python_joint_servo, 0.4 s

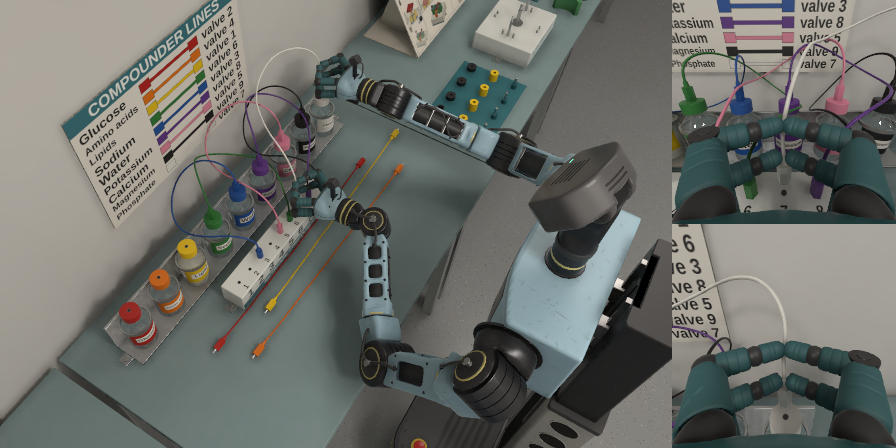R joints 43 34 -27 80 4 -26 128, 762 -313 214, 100 0 -3, 0 -100 -1, 0, tips 19 -6 109, 19 7 109, -19 9 108, -19 -9 109. L joints 38 0 -56 83 -47 -59 161, 647 -34 135, 100 -1 -4, -1 -100 -1, 0, tips 19 6 109, 19 -7 109, -19 -9 109, -19 9 109. Torso joints 661. Base. Camera 109 665 1281, 29 -48 -83, -85 -53 1
right.servo_j([0.757, 0.585, -0.466, 1.391, 0.075, -0.454, 2.238])
right.gripper.move(0.000)
right.move_thumb(0.019, -0.006, 0.109)
right.move_index(0.019, 0.007, 0.109)
right.move_middle(-0.019, 0.009, 0.108)
right.move_ring(-0.019, -0.009, 0.109)
left.servo_j([0.662, 0.005, -0.972, 1.451, -0.822, -1.032, 2.816])
left.gripper.move(0.000)
left.move_thumb(0.019, 0.006, 0.109)
left.move_index(0.019, -0.007, 0.109)
left.move_middle(-0.019, -0.009, 0.109)
left.move_ring(-0.019, 0.009, 0.109)
torso.move(0.661)
base.move(0.000, 0.000, 0.000)

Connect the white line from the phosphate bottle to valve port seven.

right.servo_j([0.722, 0.570, -0.447, 1.379, 0.051, -0.426, 2.248])
right.move_thumb(0.019, -0.003, 0.107)
right.move_index(0.019, 0.003, 0.106)
right.move_middle(-0.019, 0.005, 0.106)
right.move_ring(-0.019, -0.005, 0.106)
left.servo_j([0.620, -0.018, -0.949, 1.409, -0.885, -0.999, 2.837])
left.move_thumb(0.019, 0.002, 0.107)
left.move_index(0.019, -0.003, 0.107)
left.move_middle(-0.019, -0.005, 0.107)
left.move_ring(-0.019, 0.004, 0.106)
